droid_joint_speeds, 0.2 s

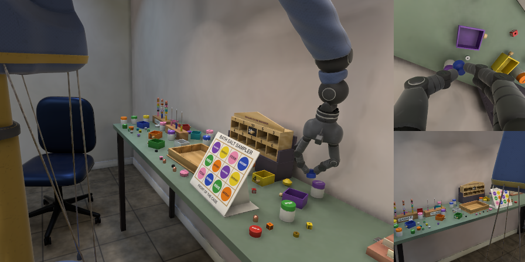R joints 69 95 -106 83 -42 13 -8, 451 -912 116, 21 10 -97, 0 99 10, 19, tips 0 -13 173, 15 17 177, -15 40 180. Torso joints 919. Base. Camera -454 -1041 442, 81 53 -26, 55 -83 4

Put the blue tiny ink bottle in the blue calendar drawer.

[-0.03, 0.07, 0.17, 0.64, -0.06, -0.43, 0.38, 0.97, 0.000, 0.000, 0.000, 0.000, 0.000, 0.000, 0.000, 0.013, 0.000, 0.000, 0.000, 0.000, 0.00]
